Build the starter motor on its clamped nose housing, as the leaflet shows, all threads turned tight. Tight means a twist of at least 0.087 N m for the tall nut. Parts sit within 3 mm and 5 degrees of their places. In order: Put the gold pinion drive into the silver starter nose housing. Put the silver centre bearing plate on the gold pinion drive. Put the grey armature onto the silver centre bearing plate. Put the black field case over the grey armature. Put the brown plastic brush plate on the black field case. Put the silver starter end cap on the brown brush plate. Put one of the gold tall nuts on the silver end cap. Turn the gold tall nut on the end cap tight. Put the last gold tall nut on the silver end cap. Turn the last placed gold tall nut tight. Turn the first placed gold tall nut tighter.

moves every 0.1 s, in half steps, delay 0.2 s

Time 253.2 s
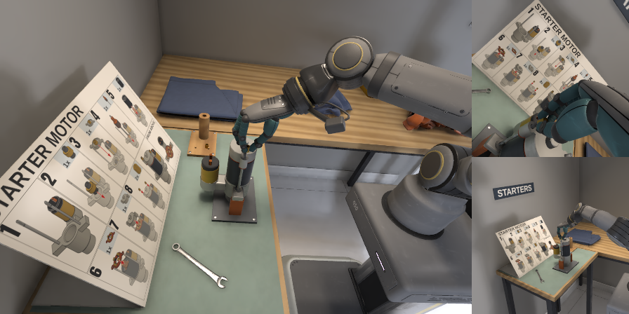C543 R511577339486599501401486501002t513532604i520546605m506547605e606538295

hold
R497500500504500498500
R494502500507502498500
R494502500510502498500
R494500500508502499500
R497500500
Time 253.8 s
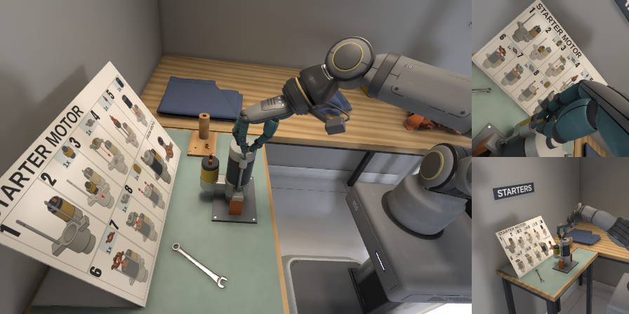C543 R511577339487599503401487501002t513532604i520546605m506547605e606538295

hold
R500500503501500498500
hold
hold
R499502502
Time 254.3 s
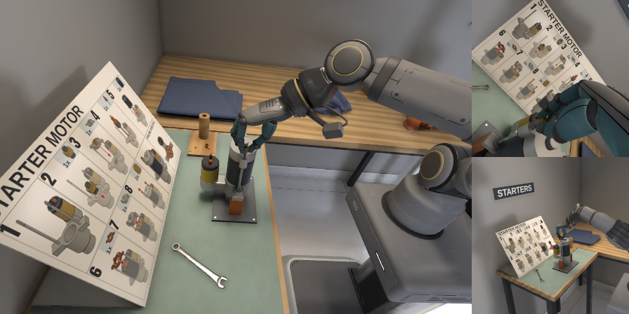C543 R511577339488599507401488501002t513532604i520546605m506547605e606540293

R500506503
R500510503
R500510503
R499512502
R499512502
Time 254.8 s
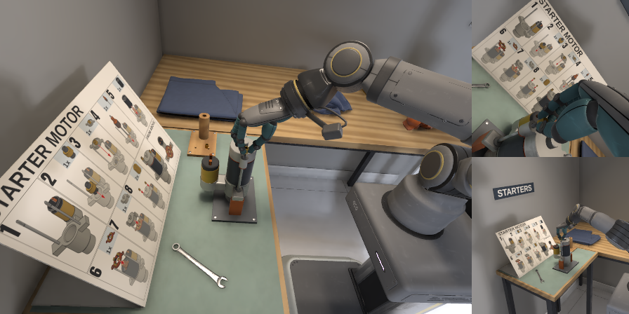C543 R511579339488599507401488501001t513532604i520546605m506547605e606540293

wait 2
R500502503
hold
Rt500510496i499493497m499496498
Rt500508497i499494498m499497498
R497502503498502496500t500503499i499498499m500499499
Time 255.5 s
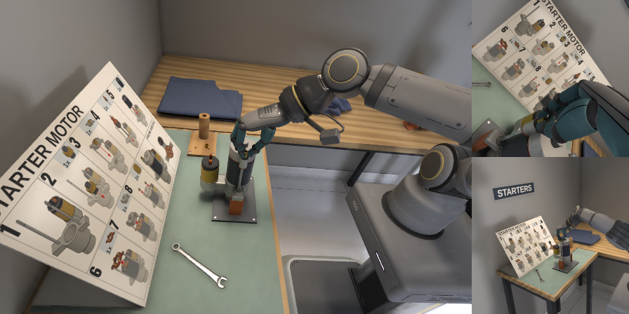C543 R511580339488599507401488501001t514532604i520546605m506546605e606540293

R497502503495502493500t500499500i499501500m501500500
R497502503495500493500t500498500i499501500m501501500
Rt500498500i500502500m500502500
Rt500498500i500502500m500503500
Rt500497500i500504500m500504500
Rm500504500
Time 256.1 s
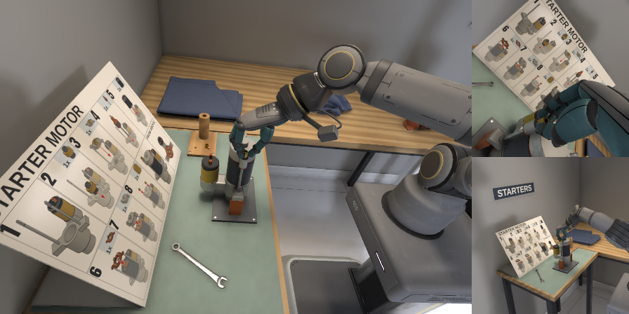C543 R511581339492600505400492502005t513530604i520548606m506548605e604539294

R498500499498500499500t500499500
R497502479495500490500t500499500
R496504465492500482500e486510498
R510504482493500483500m500500501e492504501
R523502517e500494506
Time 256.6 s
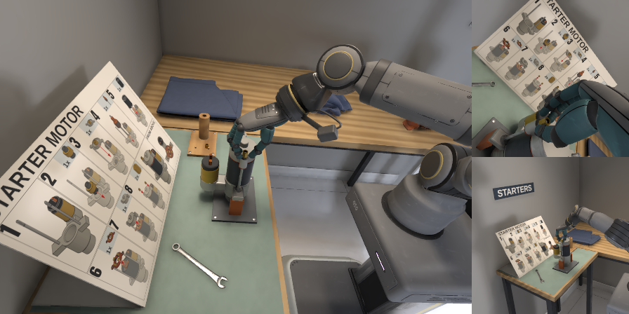C543 R511581338494600504400493502012t513527604i520552606m506552605e604539294

R518498550e493484518
R499500565m499497499e474484527
R476500556m498492497e462490528
R464500530m498492497e463500521
R465500501i499497498e479510503
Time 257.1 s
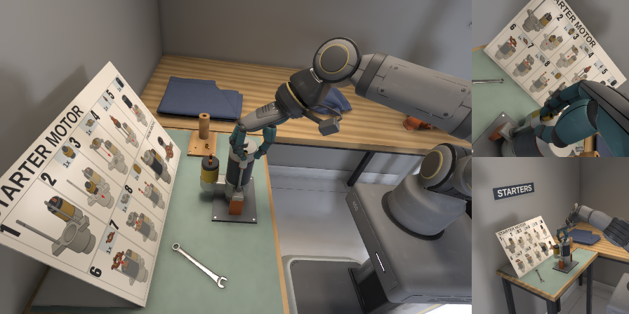C543 R512582340501600499400501500016t513527604i521556606m508556607e600538298

R477498472i500499499m497494497e500516484
R503500447m499499500e525514471
R527500450m500502501e539508470
R537500482t509503501e537500482
R534500524e521490500
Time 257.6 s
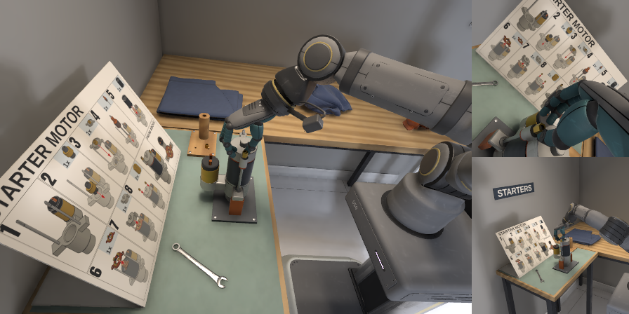C543 R508581338501600501400501502015t505523604i520552605m505550604e599539297

R515500556t501501500e493486518
R494500566e471484531
R474502549m499492498e461494527
R462500517m500496499e464504517
R467500471i499498500m500499500e485512495
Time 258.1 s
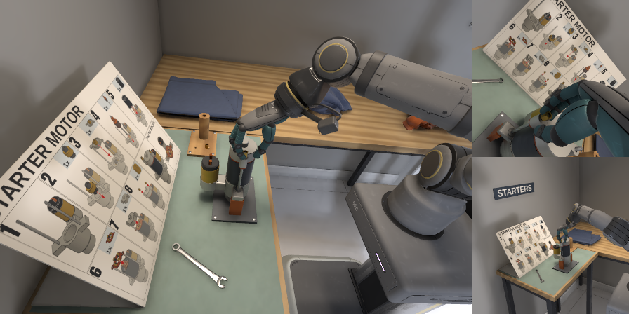C543 R512581340500600500400500501017t513527605i522557606m506555606e601538297

R483500446e509514481
R510498445m500501500e529510472
R532500456e541504474
R538500490t510505500e535496487
R534500534t503502500e516488506
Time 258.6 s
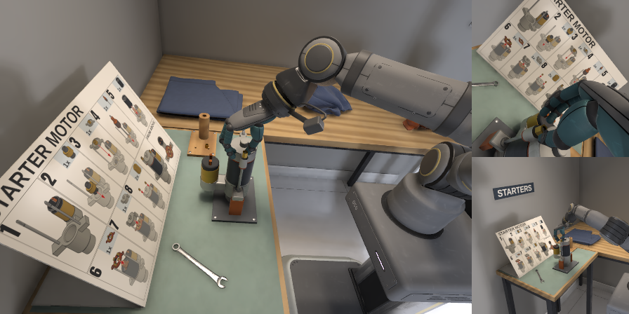C543 R508582338501600501400501502017t504522604i520552605m505552605e599539297

R510498559e486484522
R488500566t499500500e467486529
R471502543m498491498e459496526
R462502507m499497500
R470500464500500500500
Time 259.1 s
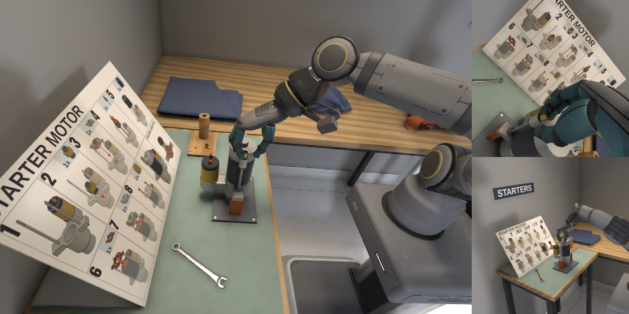C543 R512581341500600500400500502017t513526605i521557606m506555606e601537298

R489500443
R516500448
R534500463t508502500
R537498503t509505500e528496489
R529498543t502502500e508490507
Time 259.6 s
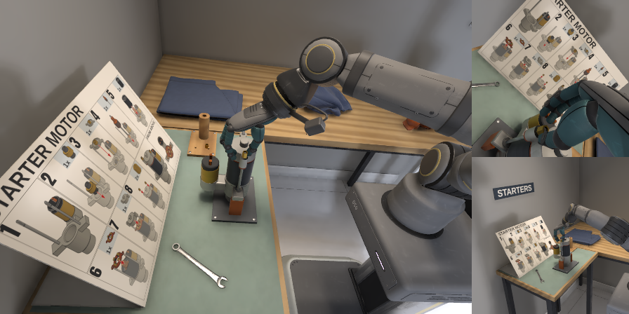C543 R509582335501600500400501502016t509524605i520552605m505552606e602539296

R505500562e480488523
R483502572t499500500m499496498
R466504545m498491497
R462502507m498495498
R474500457m499499500
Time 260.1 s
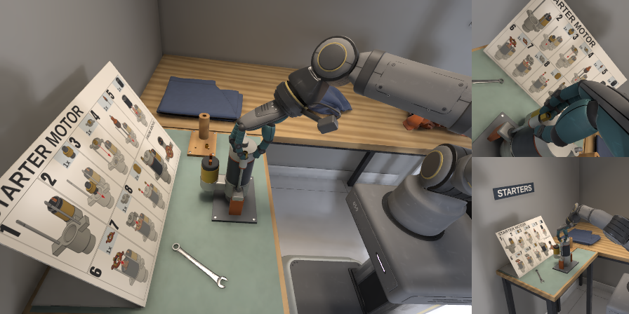C543 R511581343500600500400500501015t513527605i521554606m506554606e599537300

R494500439m500501501
R521500452
R536500470t508504500m500501500e539504476
R535500514t506504499e525496492
R524498549t502501500e502488510
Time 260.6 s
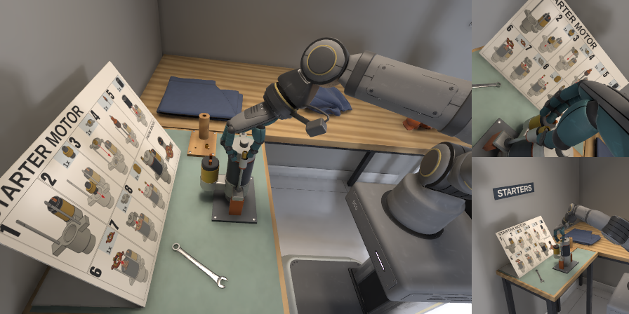C543 R509582336501600500400501502017t509523605i520552605m505552605e601538297

R499498562t500501500e478484526
R482500564t499500500m499495499
R480502523m499494498
R488500477m500498500
R496500465
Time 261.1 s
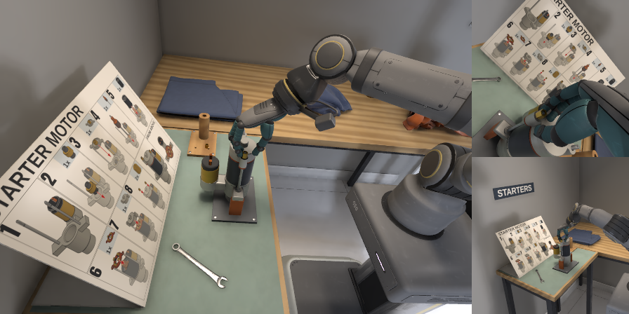C543 R511581344501600500400501502014t513527605i520554606m505553605e600536300

hold
hold
hold
hold
R500500479
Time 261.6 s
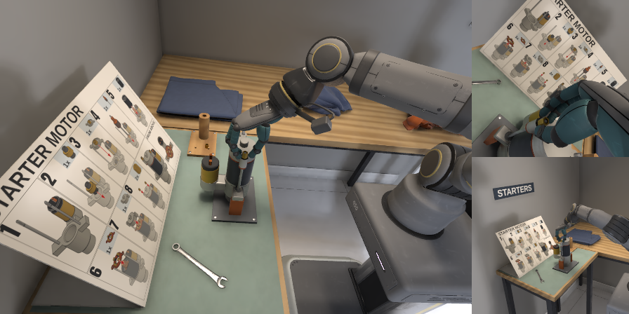C543 R510581339501600500400501502013t513527604i520552605m505552605e601537298

R501500462
R514500478e519508484
R525500517e514498496
R517498551e495488515
R498500567e475484529
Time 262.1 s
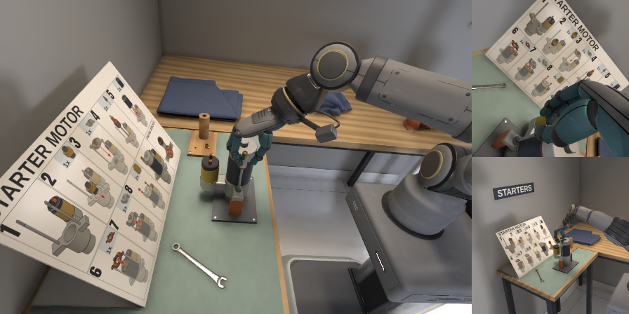C543 R512582335501600500400501502013t513527604i520552605m506552606e603538296

R474502564m498495498e461492530
R458502548m495494498e459502520
R463502497m496494498e479512497
R482500445m498498499e507518477
R510498440m500501500e529514469
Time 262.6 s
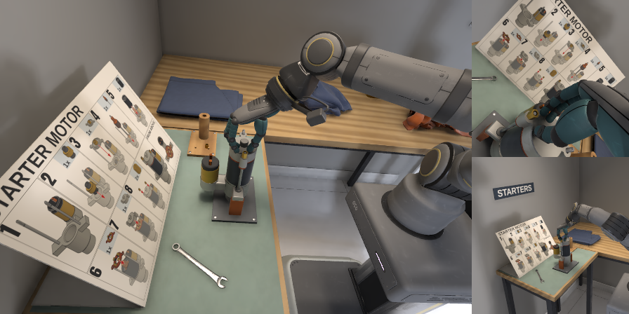C543 R508582343501600500400501502013t513527604i520552605m505551605e598537301

R529498457
R537500487t511503501
R534500532t505502500
R510500559t501501500
R488500569
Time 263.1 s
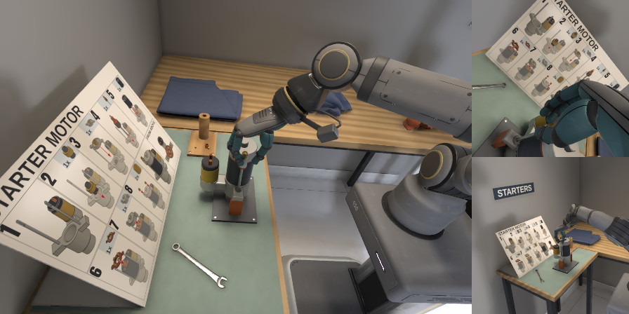C543 R513581336500600500400500501015t513526605i520552605m506556606e604537296

R469502542m499492498
R461500506e467510508
R470500461m500499500e489518485
R493500441e512518474
R520500449m500501500e535510472
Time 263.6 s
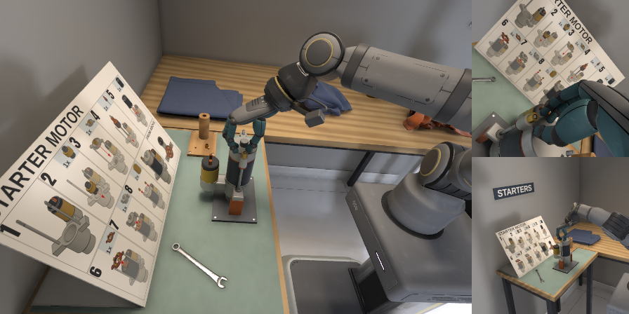C543 R507582341501600500400501502013t512526605i520552605m506552605e598537300

R537500466
R536500507t508504499
R525498548t502501500
R501500564
R482500561m499493499
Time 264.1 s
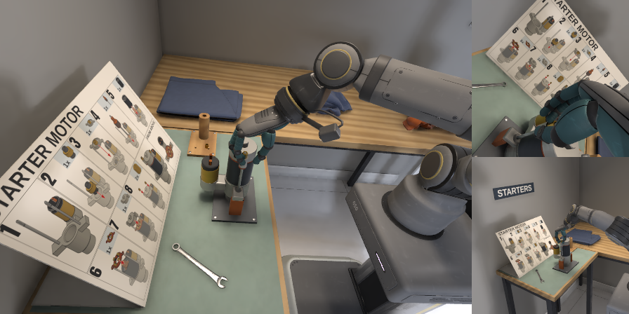C543 R513581335500600500400500501015t513526604i520552605m506555606e604537296

R480500523m499494499e477502509
R489500480m500498500e496512489
R496500465
Rm500501500
hold
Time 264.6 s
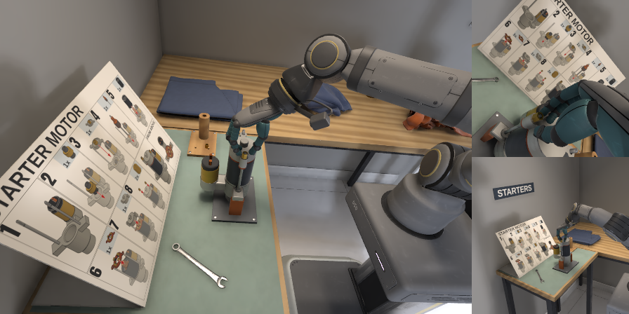C543 R510581340501600500400501502013t513526605i520552605m506552605e601536300

hold
hold
R496480507t499498500i500502500m500502500
R491460519499502502500i500503500m500503500
R479450548500506503500
R469456579500512506500e455492537
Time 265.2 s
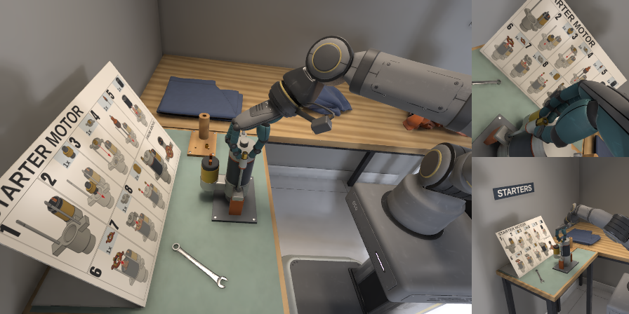C543 R510580340501600500400501502016t513525605i520553605m506553605e601536300

R458466604500514506500e440494551
R453478616499516507500e433500559
R451488621499516507500
R452500620501516508500
R453520613501516508500
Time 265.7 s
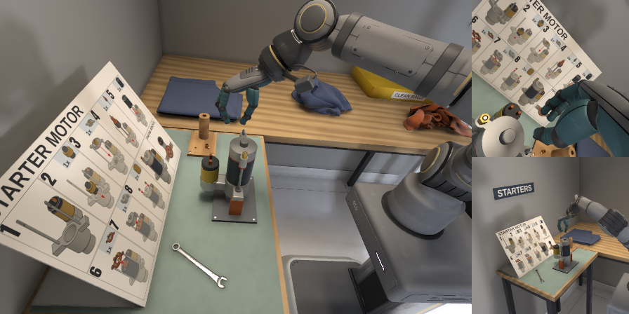C543 R502571360497600500401497512019t512524605i520555605m506555605e588535312

R457544603501514508500
R466576582500512506500
R476602559500508506500
R483620544500506503500e463538513
R485622539500506503500
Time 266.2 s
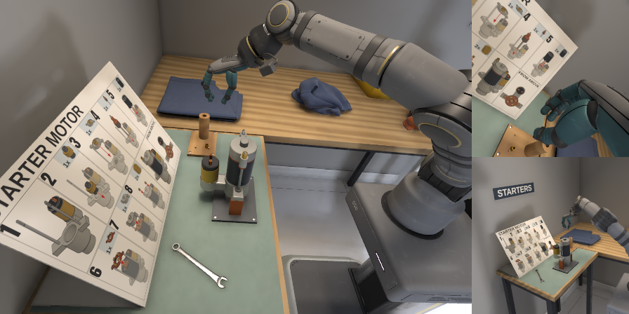C543 R493580383492600501403492522019t512524605i520555605m506555605e576540324

R486620538500506503500
R487612536500506503500
R491588529
R493562520502504501500
R497532510
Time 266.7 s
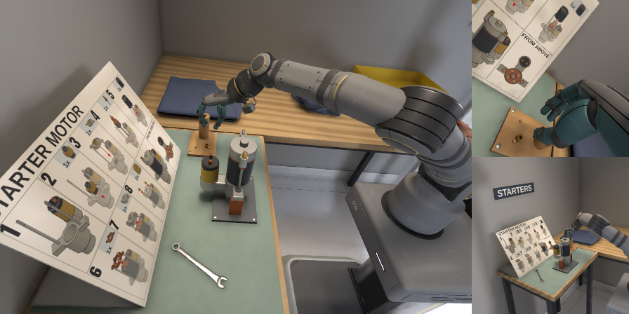C543 R489608392490600501404490527019t512524605i520555605m506555605e568549329

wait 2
R500500500
hold
R500502500
R498518499
R497534497499498502500
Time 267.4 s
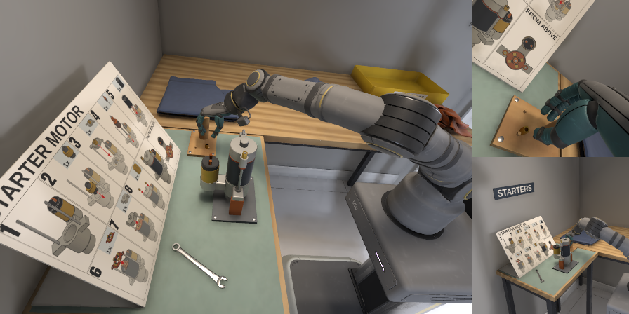C543 R489614394490599502405490528019t512524605i520555605m506555605e567551329

R497544497
R498540499
R500536500
R500528500t500505500i500497500m500497500
R500520500t500507500i500495500m500495500
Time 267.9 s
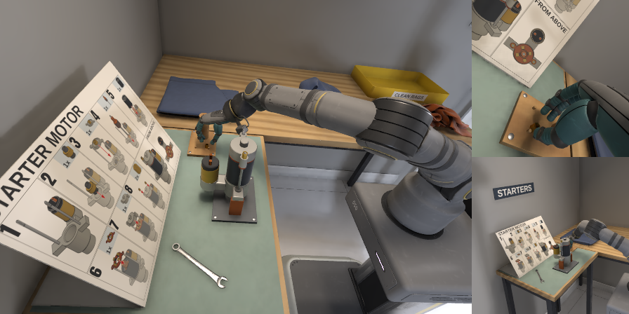C543 R488621393489599501404489527019t512524605i520555605m506555605e566554330

Rt500507500i500495500m500495500
R500504500t500501500i500494500m500495500
Rt500500499i500494500m500495500
Ri500494500m500495500
Ri500494500m500500499
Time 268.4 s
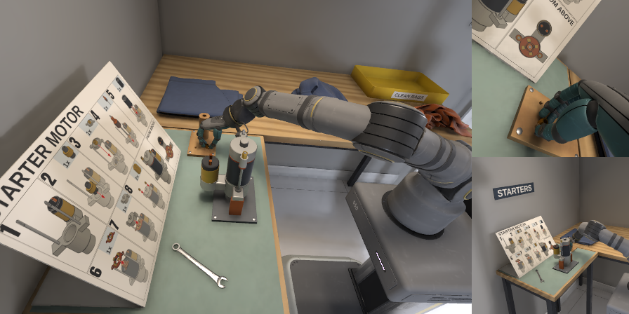C543 R488624393489599501404489527008t512528605i520549606m506549605e565555330

Rt501507499i499498499m500499499
Rt501512497i499497498m499496498
Rt501514496
R497500500m500495498
R497486500
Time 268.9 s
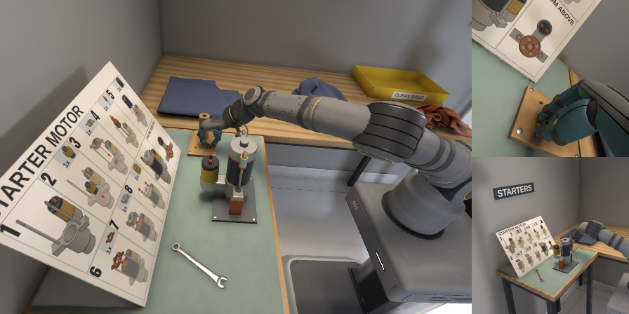C543 R488624393489599501404489527004t512529605i520544605m505548605e565555330

R498470499t502512496i499498499m500493497
R501450493t502513496i499497499m499492496
R506432490m499491496
R510412485t499507498i500499500m499493497
R513394482
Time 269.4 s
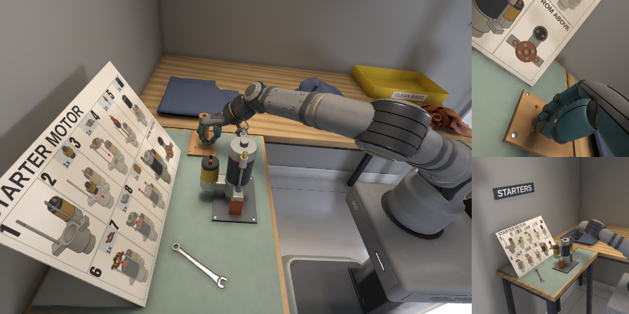C543 R488618392489599501404489527000t514533604i519543605m505548606e567552329

R513382479t498506498m500492496
R513378479
R514378481
R517382477
R524394466t498509497
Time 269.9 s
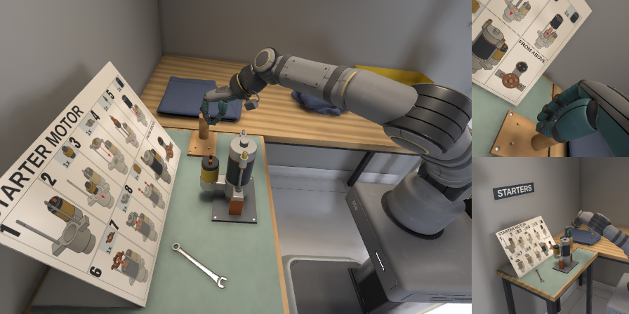C543 R491593388489599501404489527001t514532604i520543605m505548605e574542324

R534414445502500501500e546472455
R548448423m499492496e560478433
R558478408t499511496i499498499m499491496e573484418
R561504405502500501500e579492418
R559516411t499512496m500490495e575502422
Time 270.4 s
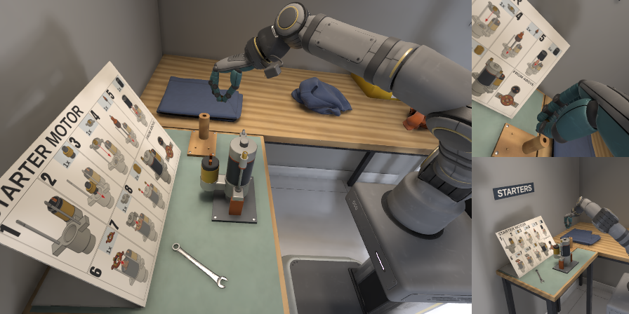C543 R497574378488599502405488527001t513532604i520543605m505548605e583537317

R546520429i500498499
R532518451501500498500t498511496
R517512475
Rt498510496i500501500m499492496
hold
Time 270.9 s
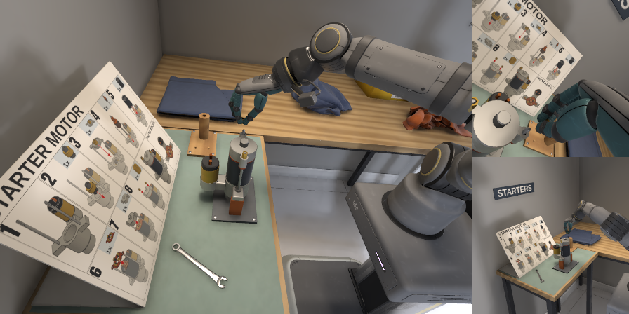C543 R509577359487599504405487527000t513532604i519542604m506548606e599537300

Rm498491495
Rm498490495
hold
R498502499504500495500
R500504497507502492500
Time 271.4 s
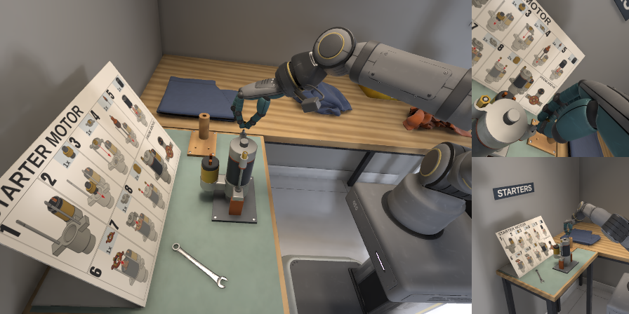C543 R510577358488599504405487527000t513533604i520543604m505548605e599537299

R498504496508502491500
R498504496508502491500
Ri500499500m500489495
hold
Rt497510496
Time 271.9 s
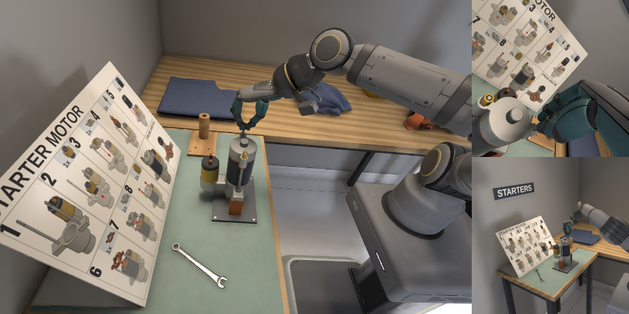C543 R510578357493599509404491528000t513533604i520543604m505548605e598540298

Rt497511496m500489494
hold
Rm499490495
R500500503499498502500
R500502503497498503500
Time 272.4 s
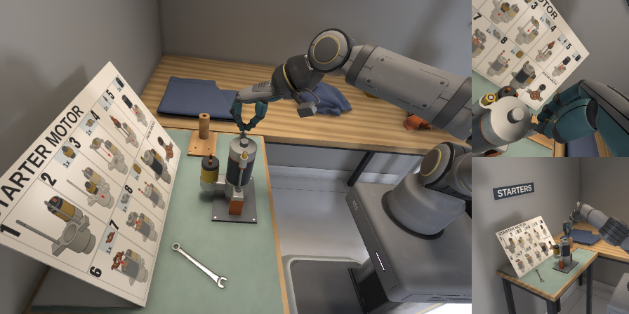C543 R510578357494599509404492528001t512532604i520542604m506548605e598540298

R500504503t499512496m499488494
R502508501497500503500t499511496i499496498m500489494
R500512500
R500516500
R499512502i500499500m499490495
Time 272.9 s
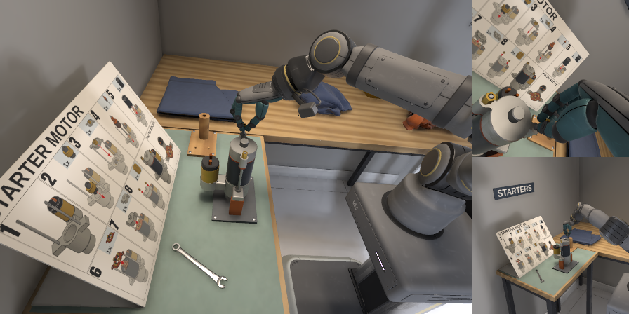C543 R510578357492599508404490527000t512533604i519541604m504548605e598539298

hold
Rm499488494
hold
hold
R499502504497500497500t499506498m500494497
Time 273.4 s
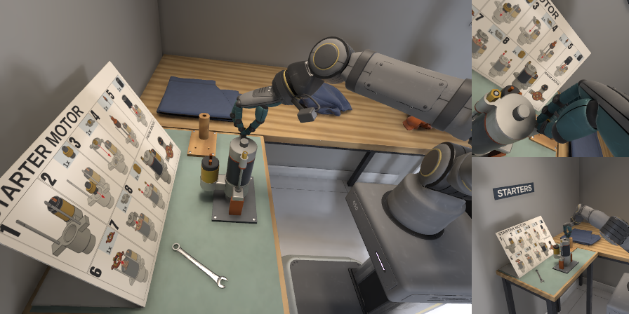C543 R510581357492599507404490527000t512532604i519539603m505548605e599539298

R498502506494500495500t500501500m499500500
Rt500499500i500501500m500501500
Rt500499500i500502500m500502500
R499502504t499498500i500503500m500502500
Rt499498500i501504501m500503500
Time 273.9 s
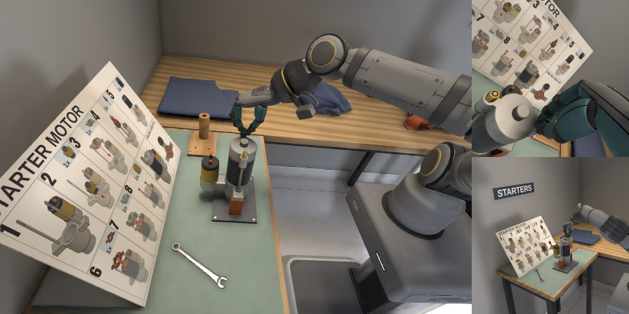C543 R510581357494600505404493527002t512530605i519540603m504550606e597538299

Rt499496500i501506501m500503500
Rt500497500m500501500
Rt500499500i500505501
Ri500503500
R498500499498500499500
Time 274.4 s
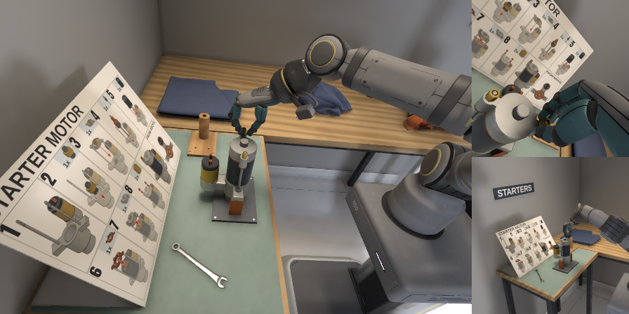C543 R510581357494600505404493527010t512527605i520545604m504553606e597538299

R492502482494500492500
R489504470490500487500i500499500
R506504484491500489500i500502501
R528502511t501499500i500504502m501500500e507496501
R529500543i500504501
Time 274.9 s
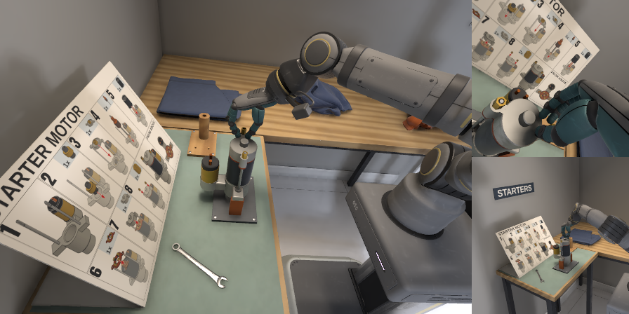C543 R509581354499600501404499527010t512527605i520547604m504552606e596539300

R516502561
R492504559m499493498
R471500536501502498500i499496499
R459498489
R465500454
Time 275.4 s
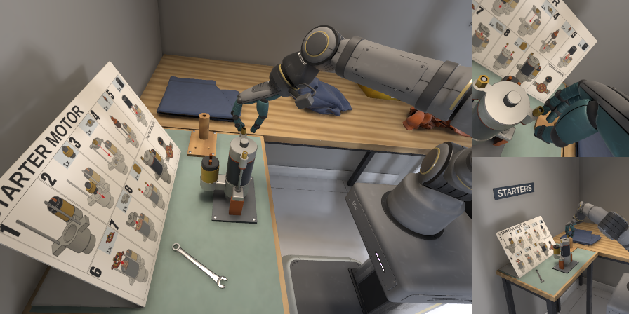C543 R511582362500600499404500527014t513526605i520553605m505553605e595536304

R490500444i500501500
R514500446i500501500e530510465
R532500472t511504500e531502474
R539500513
R528500550t504502500
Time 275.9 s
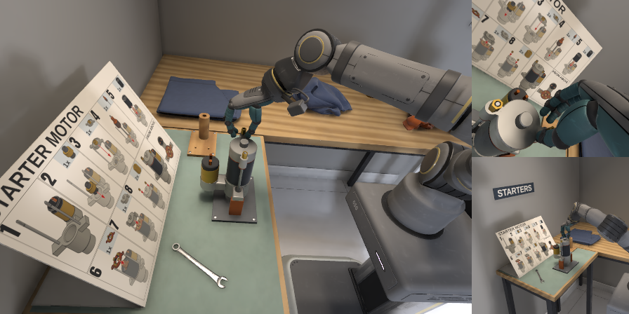C543 R509582353500600500404500527014t511526605i520552605m505552605e596539300

R509500566t501501500
R487504558t499500500
R468502525t498499500i498495499
R460500479i499498500
R470498453e496520480
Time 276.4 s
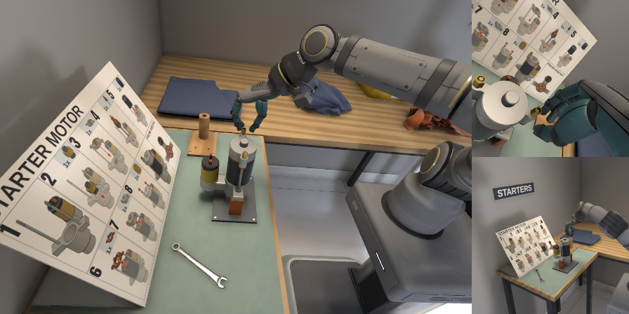C543 R510582363500600499404501527013t514527604i520553605m505552605e593536305

R496498444e517516468
R519500450t506502500e532508466
R534500479t512505500e534496479
R540500524e521488500
R524500555e499482520
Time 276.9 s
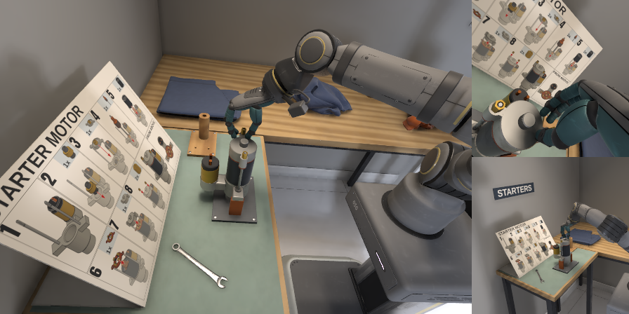C543 R510582353500600500404500527013t512526604i520552605m505552605e596538300

R505502568t499500500e480486533
R481502550e468494531
R464500514e469506518
R461500472e483514496
R475500447e503516479
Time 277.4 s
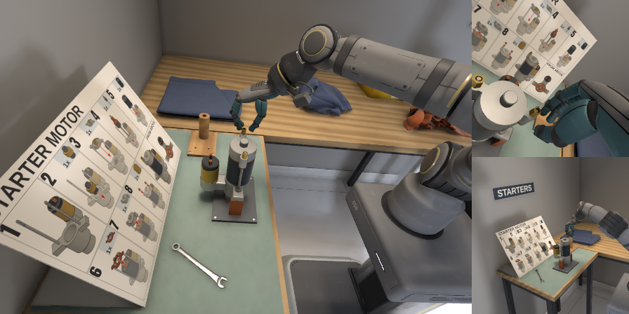C543 R511582363500600500404500527013t514527604i520553605m505552605e594536304

R502500446e523510470
R524500454e536504470
R536500489t512505500e533494483
R539500531e517486504
R520500557t503501500e495482525
